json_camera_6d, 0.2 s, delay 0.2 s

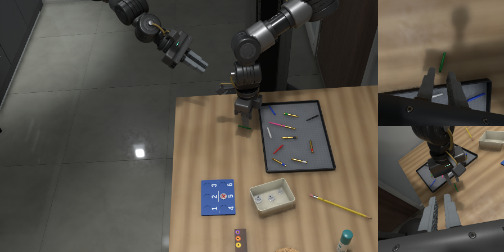R 42 -186 1348, 82 55 17, -44 79 -43, 13. L 191 -22 1397, 10 65 75, 40 -72 57, 22. Camera 1106, -10 -65 -75
{"right": {"position": [0.042, -0.186, 1.348], "rotation": [0.372, -0.271, -0.888, -0.441, 0.790, -0.426], "gripper": 0.013}, "left": {"position": [0.191, -0.022, 1.397], "rotation": [-0.912, -0.241, 0.333, 0.397, -0.722, 0.567], "gripper": 0.022}}

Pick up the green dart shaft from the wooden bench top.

{"right": {"position": [0.042, -0.186, 1.348], "rotation": [0.372, -0.269, -0.889, -0.440, 0.792, -0.424], "gripper": 0.013}, "left": {"position": [0.193, -0.016, 1.404], "rotation": [-0.912, -0.241, 0.332, 0.398, -0.721, 0.568], "gripper": 0.014}}
